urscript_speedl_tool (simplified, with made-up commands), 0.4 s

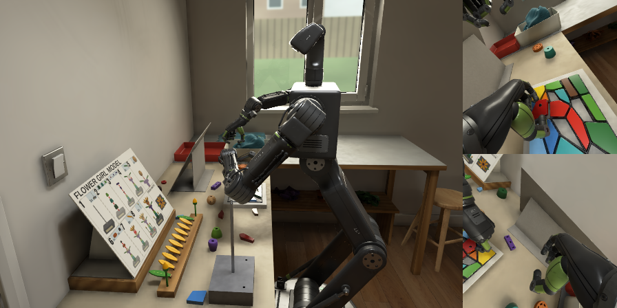R 2 471 1597, -1 100 0, -100 -1 -9, 21, tips 16 21 107, 17 72 108, 6 43 74, -10 40 66, -22 39 60. L 17 629 1427, 19 98 3, 14 0 -99, 20, tips 17 -23 107, 17 -69 108, 7 -45 63, -10 -43 56, -22 -42 51. Base. Camera 1438, -1 31 95, 100 2 0

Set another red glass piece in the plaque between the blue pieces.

right: speedl(in_tool([0.000, 0.000, 0.000, 0.00, 0.00, 0.00]), a=5)
right: rq_move(198)
right: set_thumb([0.000, 0.000, 0.000])
right: set_index([0.000, 0.000, 0.000])
right: set_middle([0.000, 0.000, 0.000])
right: set_ring([0.000, 0.000, 0.000])
right: set_little([0.000, 0.000, 0.000])
left: speedl(in_tool([-0.006, 0.002, 0.013, 0.00, 0.00, 0.00]), a=5)
left: rq_move(243)
left: set_thumb([0.000, 0.000, 0.000])
left: set_index([0.000, 0.000, 0.000])
left: set_middle([0.000, 0.000, 0.000])
left: set_ring([0.000, 0.000, 0.000])
left: set_little([0.000, 0.000, 0.000])
set_base([0.000, 0.000, 0.000])
